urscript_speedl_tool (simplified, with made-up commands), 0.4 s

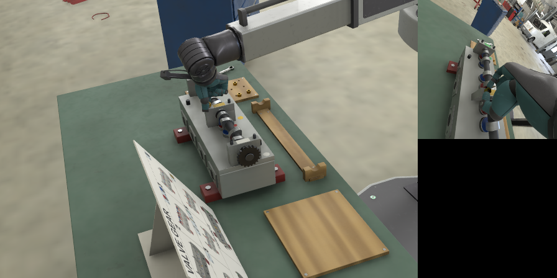R -80 703 1223, 0 100 0, 20 0 98, 0, tips 18 35 104, 19 61 104, 7 33 70, -8 29 65, -17 31 57. Base. Camera 850, -6 55 83, 99 12 0

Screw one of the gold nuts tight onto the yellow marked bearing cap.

speedl(in_tool([-0.001, 0.004, -0.005, 0.00, -0.01, -1.66]), a=5)
rq_move(251)
set_thumb([0.000, -0.008, 0.000])
set_index([0.000, 0.007, 0.001])
set_middle([0.000, 0.000, 0.000])
set_ring([0.002, 0.001, 0.001])
set_little([0.000, 0.000, 0.000])
set_base([0.000, 0.000, 0.000])
